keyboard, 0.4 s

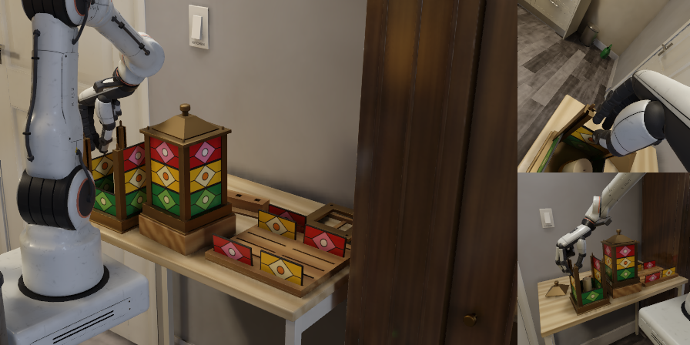R -384 672 1820, -5 100 6, -76 -7 64, 7, tips 20 52 176, 33 81 178, 9 81 178, -15 61 80, -31 59 72. Base. Camera 850, 1 38 93, 100 -1 0

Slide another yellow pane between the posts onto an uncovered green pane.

> d45 r81 w43 e10 z2 thumb 1 -1 0 ring 1 -5 10 little 1 -3 10
